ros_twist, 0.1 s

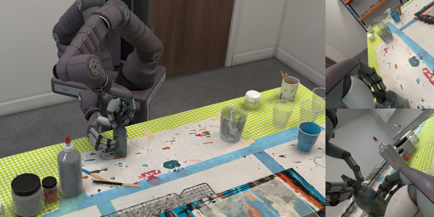R 593 271 63, 27 95 -13, 96 -27 4, 39, tips 14 13 140, 20 67 141, 4 67 140, -13 66 136, -27 63 121. L 595 277 134, 0 0 -100, 81 -58 0, 23, tips 15 -23 140, 21 -60 140, 4 -62 140, -12 -57 136, -28 -59 121. Camera 1687 717 977, -80 -22 -55, -30 95 5

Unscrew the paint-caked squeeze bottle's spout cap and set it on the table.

right_twist: {linear: {x: 0.000, y: 0.000, z: 0.000}, angular: {x: 0.00, y: 0.00, z: 0.00}}
right_gripper: {position: 0.024}
right_thumb: {thumb_x: 0.000, thumb_y: 0.000, thumb_z: 0.000}
right_index: {index_x: 0.000, index_y: 0.000, index_z: 0.000}
right_middle: {middle_x: 0.000, middle_y: 0.000, middle_z: 0.000}
right_ring: {ring_x: 0.000, ring_y: 0.000, ring_z: 0.000}
right_little: {little_x: 0.000, little_y: 0.000, little_z: 0.000}
left_twist: {linear: {x: 0.000, y: 0.000, z: 0.000}, angular: {x: 0.03, y: -0.03, z: -0.06}}
left_gripper: {position: 0.009}
left_thumb: {thumb_x: -0.004, thumb_y: 0.059, thumb_z: 0.015}
left_index: {index_x: 0.005, index_y: -0.026, index_z: 0.010}
left_middle: {middle_x: -0.007, middle_y: -0.025, middle_z: 0.010}
left_ring: {ring_x: 0.000, ring_y: 0.000, ring_z: 0.000}
left_little: {little_x: 0.000, little_y: 0.000, little_z: 0.000}
